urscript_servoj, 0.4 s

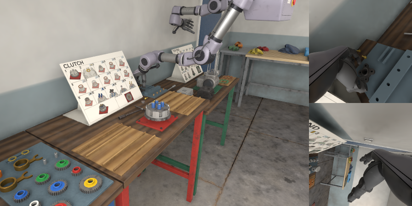R joints 71 -4 17 104 97 -152, 643 -365 338, -59 -67 -45, 68 -71 16, 96, tips 15 -12 123, 26 105 124, 5 106 125, -16 106 122, -40 102 103. L joints 20 6 67 16 -51 -17, 587 306 35, 0 1 -100, -98 19 0, 21, tips 16 -21 108, 23 -71 110, 5 -44 75, -11 -40 66, -27 -38 59. Torso joints 599. Base. Camera -322 1226 492, 59 -70 -40, -76 -65 2
servoj([1.2473, -0.0676, 0.2954, 1.8158, 1.6860, -2.6542]) # right
rq_move(0) # right
set_thumb([0.015, -0.012, 0.123]) # right
set_index([0.026, 0.105, 0.124]) # right
set_middle([0.005, 0.106, 0.125]) # right
set_ring([-0.016, 0.106, 0.122]) # right
set_little([-0.040, 0.102, 0.103]) # right
servoj([0.3432, 0.1104, 1.1663, 0.2788, -0.8842, -0.3043]) # left
rq_move(199) # left
set_thumb([0.016, -0.021, 0.108]) # left
set_index([0.023, -0.071, 0.110]) # left
set_middle([0.005, -0.044, 0.075]) # left
set_ring([-0.011, -0.040, 0.066]) # left
set_little([-0.027, -0.038, 0.059]) # left
set_torso([0.599])
set_base([0.000, 0.000, 0.0000])

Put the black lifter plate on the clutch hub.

servoj([1.2462, -0.0676, 0.2979, 1.8156, 1.6863, -2.6556]) # right
servoj([0.3692, 0.1065, 1.0628, 0.2996, -0.8158, -0.3345]) # left
set_index([0.024, -0.071, 0.110]) # left
set_middle([0.005, -0.043, 0.075]) # left
set_ring([-0.011, -0.040, 0.065]) # left
